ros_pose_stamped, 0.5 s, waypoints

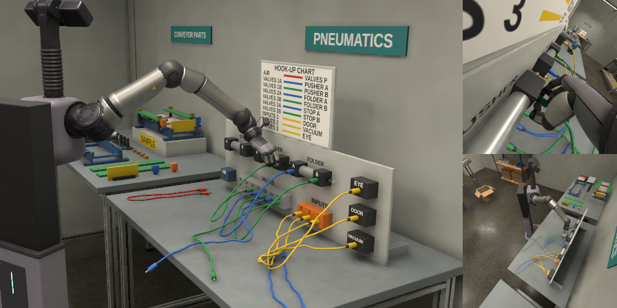R 440 -608 1032, 29 -18 -94, -54 -84 0, 4, tips 13 29 89, 14 54 93, 5 38 53, -8 36 47. Base. Camera -1160 -1368 1488, 84 49 -23, 50 -86 1
pose: {position: {x: 0.4405, y: -0.6076, z: 1.0320}, orientation: {x: 0.946, y: -0.274, z: 0.167, w: 0.048}}
gripper: {position: 0.0045}
thumb: {thumb_x: 0.0128, thumb_y: 0.0288, thumb_z: 0.0891}
index: {index_x: 0.0143, index_y: 0.0542, index_z: 0.0933}
middle: {middle_x: 0.0054, middle_y: 0.0376, middle_z: 0.0526}
ring: {ring_x: -0.0081, ring_y: 0.0355, ring_z: 0.0473}
base: {forward: 0.0000, left: 0.0000, turn_left: 0.000}

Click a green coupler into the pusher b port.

pose: {position: {x: 0.4190, y: -0.5966, z: 1.0430}, orientation: {x: 0.946, y: -0.273, z: 0.166, w: 0.048}}
gripper: {position: 0.0163}
thumb: {thumb_x: 0.0137, thumb_y: 0.0191, thumb_z: 0.0902}
index: {index_x: 0.0143, index_y: 0.0606, index_z: 0.0911}
middle: {middle_x: 0.0055, middle_y: 0.0362, middle_z: 0.0603}
ring: {ring_x: -0.0080, ring_y: 0.0339, ring_z: 0.0542}
base: {forward: 0.0002, left: 0.0000, turn_left: 0.000}
